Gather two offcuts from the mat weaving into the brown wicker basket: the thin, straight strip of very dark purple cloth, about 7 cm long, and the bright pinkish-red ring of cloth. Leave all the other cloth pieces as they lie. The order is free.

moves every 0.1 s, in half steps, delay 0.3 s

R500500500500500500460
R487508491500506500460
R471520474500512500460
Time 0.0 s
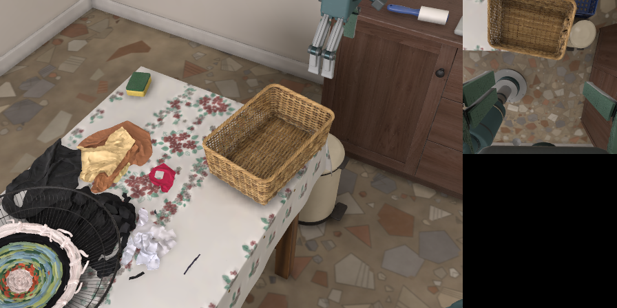C547 R559712525500600500550500586164e606584381

R454530456500520500500
R441540445500526500460
R433546439498530502460
R431546438498530502460
R433546437498530502460
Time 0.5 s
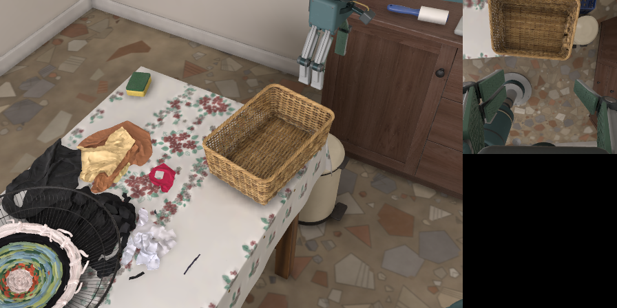C547 R552717518501600501561499580127e605584379

R433548437498530502460
R433548439498532502460
R431548440496532504469
R433550439496530504500
R435552439496530504500
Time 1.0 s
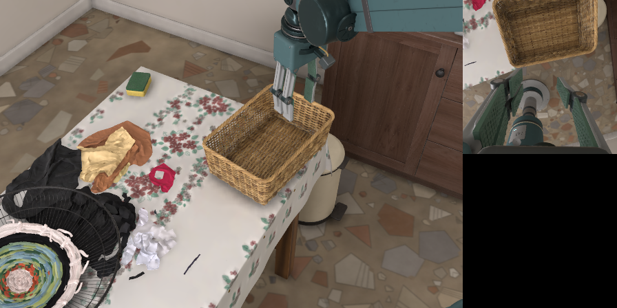C547 R533730501502600502581498558066e603584377

R433552439498530504500
R435550441498530502500
R435552441496530502500
R435554441496532504500
R435556441496532504500
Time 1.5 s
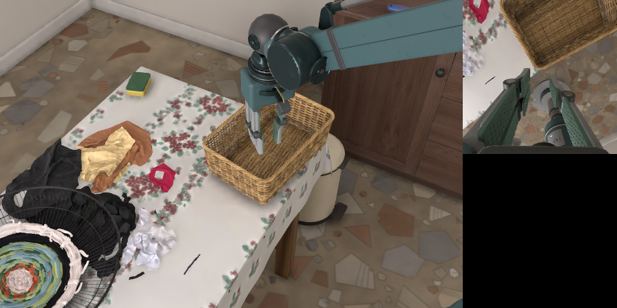C547 R514745484501600502595498532040e597585379

R435556443496530502500
R435558445496530502500
R437558443496530504500
R439560445498532504500
R439562445498532502500
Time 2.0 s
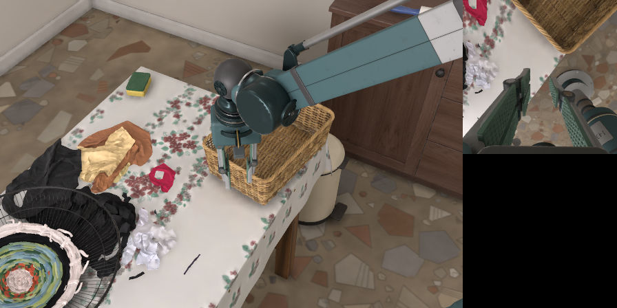C547 R496760468502600501600498502040e586587384

R439566447496530502500
R441568449496530502500
R445572453496530502500
R448576455496530502500
R454578460496530502500
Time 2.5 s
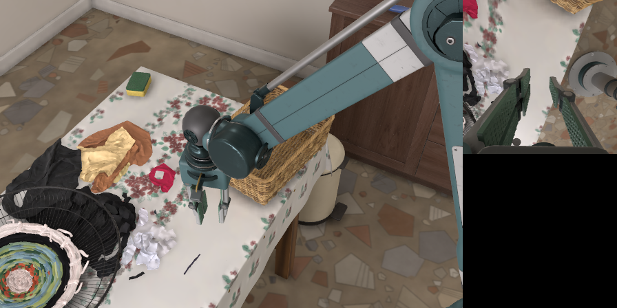C547 R480778453501600502596499472040e569592389

R462578468498528502500
R477568479498520502500
R487554489
R496532498
R498512500
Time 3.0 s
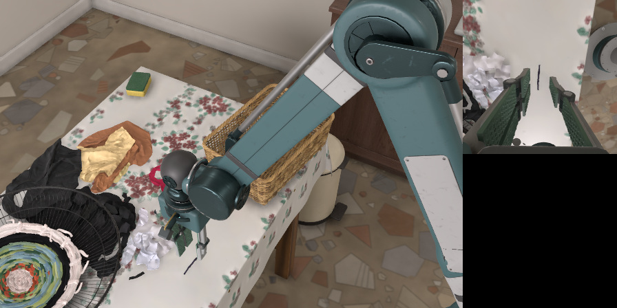C547 R468799441501600501585500447040e548603395

R500502500
hold
hold
R500502500
R500506500
R500510500
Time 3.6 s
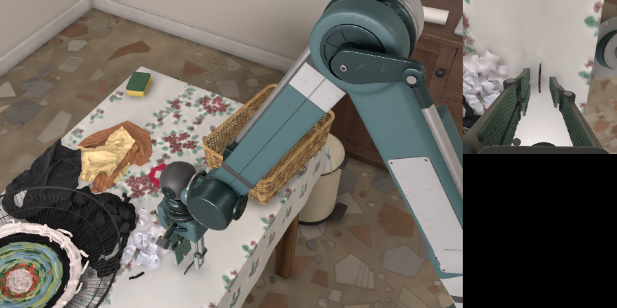C547 R466805441500600500584500446040e542607398

R500510500
R500510500
R500510500
R500510502
R500510500
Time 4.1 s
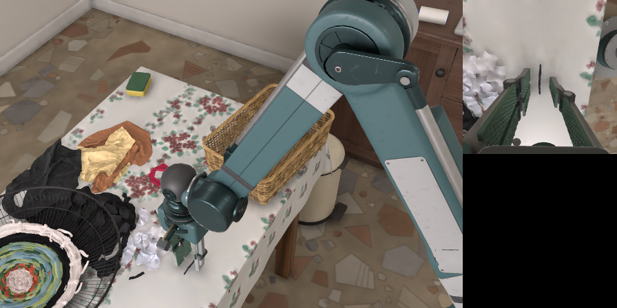C547 R466807441500600500584500446040e540608399

R500510500
R500510500
R500500500
hold
hold
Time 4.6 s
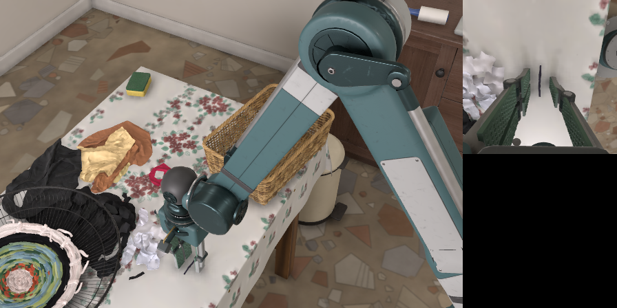C547 R466810441500600500584500446040e538610400

hold
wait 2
R500502500500502500460
R500504500
R500504500500500500500
R500506500
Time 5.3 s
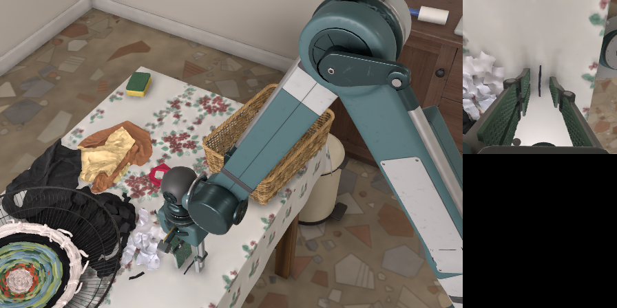C547 R466810441500600500584500446040e538610400

hold
hold
R500502500
hold
hold
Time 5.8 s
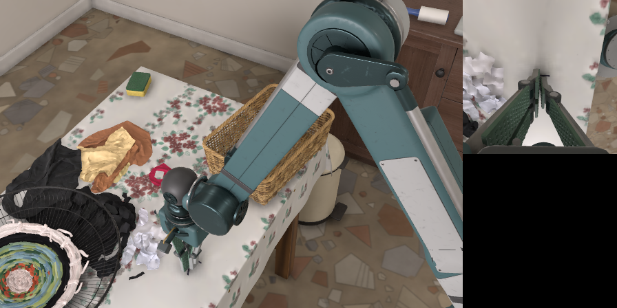C547 R466810441500600500584500445001e538610400

hold
R500478500
R500450500
R500426500
R498420500
R502448500
R500484500
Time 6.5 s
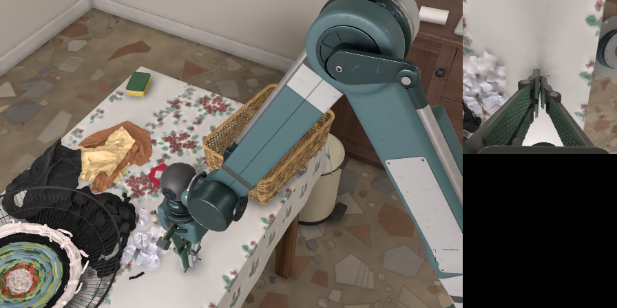C547 R467805441500600500584500445001e542607398

hold
R500500500
hold
hold
hold
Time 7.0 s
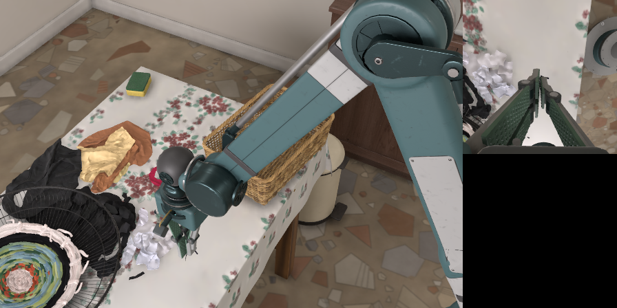C547 R466794441500600500584500445001e550601393

hold
hold
hold
hold
hold
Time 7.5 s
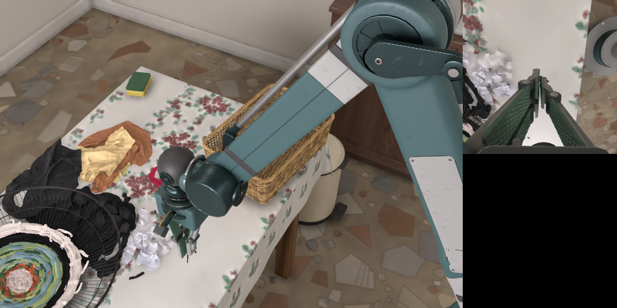C547 R466794441500600500584500445001e550601393

hold
hold
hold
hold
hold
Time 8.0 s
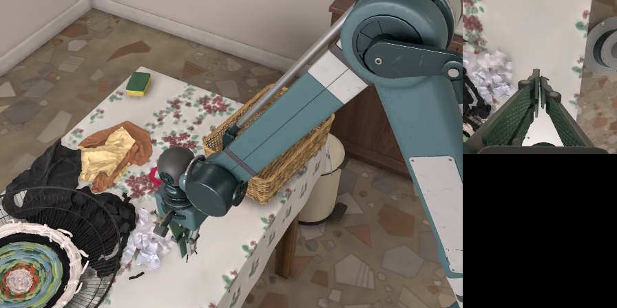C547 R466794441500600500584500445001e550601393

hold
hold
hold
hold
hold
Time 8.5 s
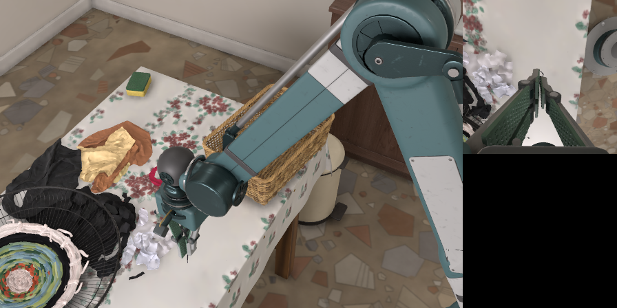C547 R466794441500600500584500445001e550601393

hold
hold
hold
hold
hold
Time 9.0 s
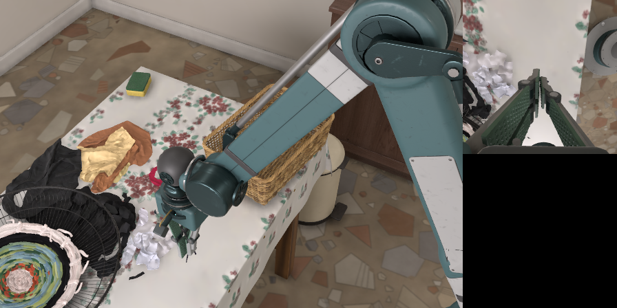C547 R466794441500600500584500445001e550601393

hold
R509480516
R520456535
R531440552
R535436564
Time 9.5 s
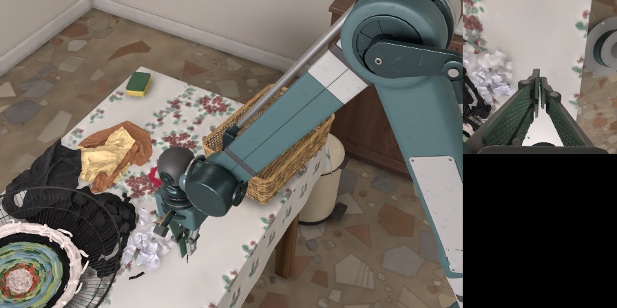C547 R466794441500600500584500445001e550601393

R542436574
R544438576
R544444580
R546448582
R547454586
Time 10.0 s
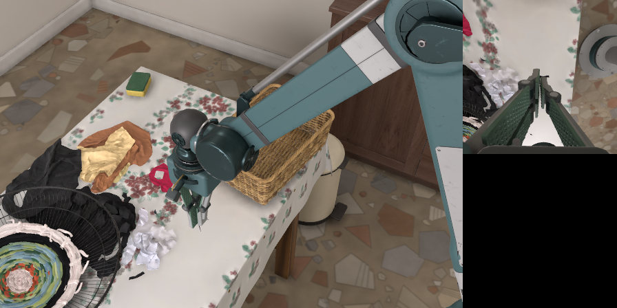C547 R475778456500600499584500445001e564595393

R549458588
R551466589
R551472591
R553482593
R553496595
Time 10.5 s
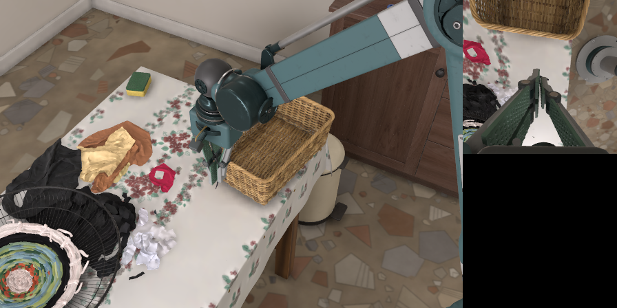C547 R487764478499600498584500445001e576592394

R551512593
R549528590
R546548584
R542566574
R533582560
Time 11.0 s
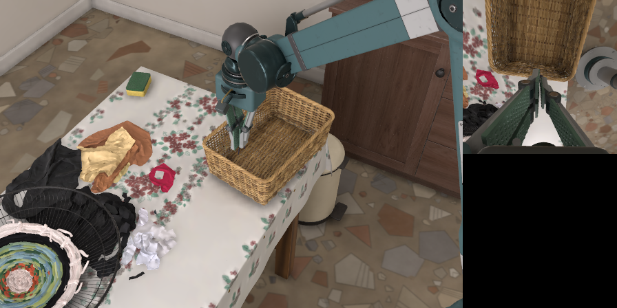C547 R501760504499600498584500445001e579594403

R524594547
R518600533
R513600523
R509592514
R504580508
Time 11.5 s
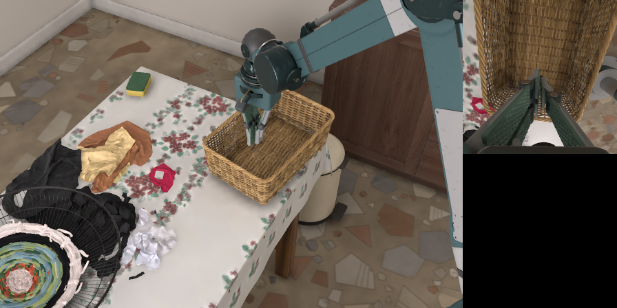C547 R512780522499600499584500445001e574603423

R502560502
R500542500500500500540
R500520500500500500540
R500504500500500498540
R500498500500500498540
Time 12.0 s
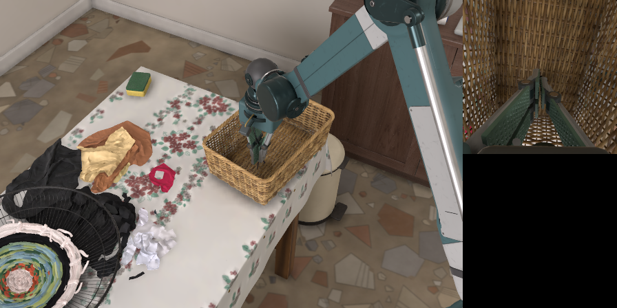C547 R514804526500600500584500445001e566615438

R500500500500500500540
R500500500500500500540
R500500500500500500540
R500500500500500500540
R500500500500500500540
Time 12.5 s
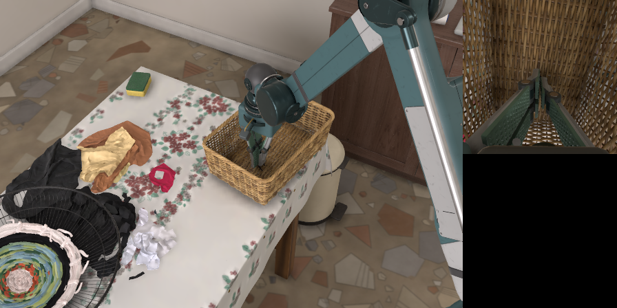C547 R514806526500600500584500445001e565616439

R500500500500500500536
R500500500
hold
hold
hold
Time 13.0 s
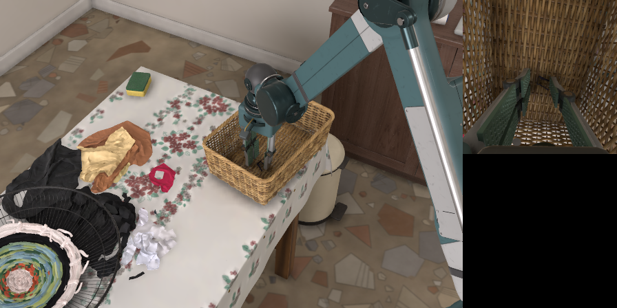C547 R514806526500600500584500445041e565616439

hold
hold
R498472500
R496442498
R494418496
R486406499
